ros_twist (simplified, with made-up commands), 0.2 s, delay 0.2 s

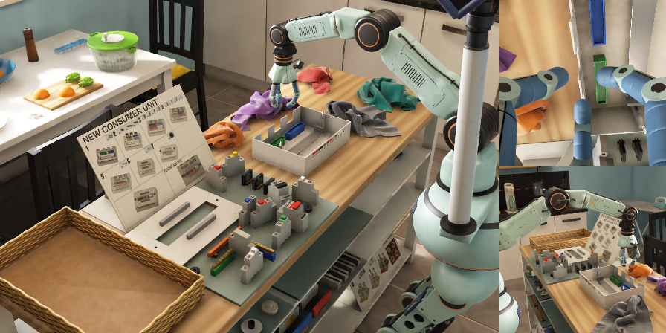R 636 -64 145, 0 0 -100, -80 61 0, 31, tips 0 -24 147, 20 12 147, -20 12 147. Base. Camera -359 1491 1074, 50 -68 -54, -81 -59 0

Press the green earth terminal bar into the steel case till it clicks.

twist: {linear: {x: -0.098, y: 0.249, z: -0.016}, angular: {x: -0.01, y: -0.01, z: -0.15}}
gripper: {position: 0.032}
thumb: {thumb_x: 0.000, thumb_y: 0.000, thumb_z: 0.000}
index: {index_x: 0.000, index_y: 0.000, index_z: 0.000}
middle: {middle_x: 0.000, middle_y: 0.000, middle_z: 0.000}
cmd_vel: {linear: {x: 0.000, y: 0.000}, angular: {z: 0.00}}
